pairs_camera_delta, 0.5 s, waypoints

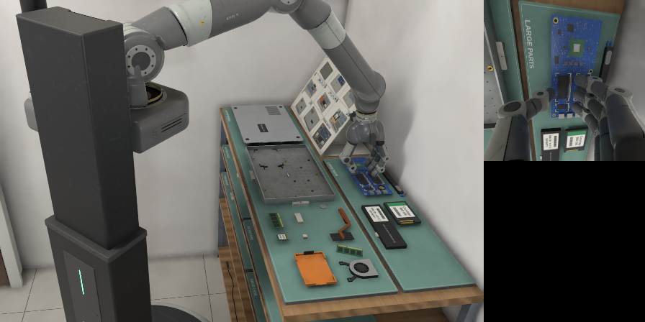R 386 20 1512, 9 83 55, 98 -17 10, 32, tips 0 -29 176, 30 27 178, 0 27 178, -30 27 178. Base. Camera 837, 5 -86 -51

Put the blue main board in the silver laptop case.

position x=+1 y=+19 z=+12 rotation rx=-1.6 ry=-2.3 rz=+3.9 grip=-1 thumb thumb_x=+0 thumb_y=+0 thumb_z=+0 index index_x=+0 index_y=+0 index_z=+0 middle middle_x=+0 middle_y=+0 middle_z=+0 ring ring_x=+0 ring_y=+0 ring_z=+0 | base forward=+0 left=+0 turn_left=+0.0
